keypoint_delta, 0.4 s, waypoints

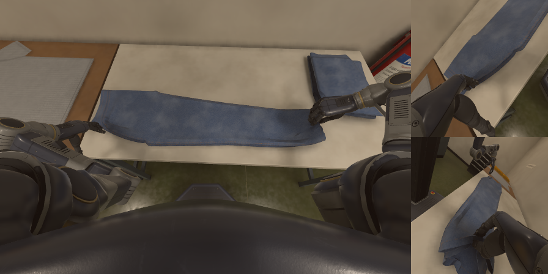R 442 551 310, -10 99 0, -99 -10 5, 1, tips 16 35 124, 22 51 126, 8 51 126, -12 47 122, -28 49 109. L -460 579 234, -5 99 -15, -38 -16 -91, 96, tips 15 12 123, 21 -106 124, 4 -106 125, -13 -107 122, -28 -104 102. Base. Head 0 66. Camera 1458, 0 91 40, 100 0 0

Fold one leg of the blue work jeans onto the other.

R467462502509499499518502499t504536482i497478489m497488493r500500500l500501500 L500500500t500500500i500500500m500501501r500500500l500500500 B501500500
